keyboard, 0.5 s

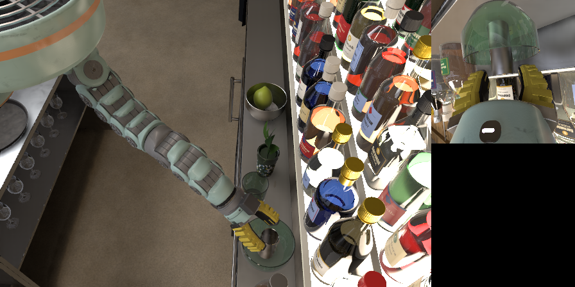R 115 758 338, 71 56 -43, 51 0 86, 50. Camera 2117, 0 79 61, 100 -1 0

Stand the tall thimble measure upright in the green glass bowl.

> a62 r42 w22 z11
